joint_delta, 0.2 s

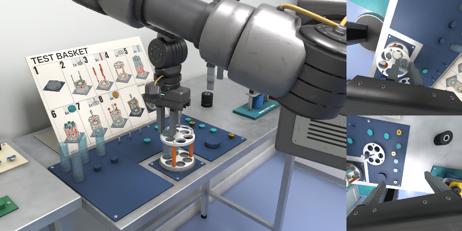R joints 115 31 -112 122 -72 14 -13, 451 -210 144, 0 0 -100, 21 -98 0, 104. L joints 107 8 -112 112 -66 9 104, 445 70 86, 0 1 -100, 100 3 0, 25. Torso joints 775. Base. Camera -13 726 492, 51 -76 -42, -83 -56 1

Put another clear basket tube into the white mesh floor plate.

L497499499500500498500496 B500500500
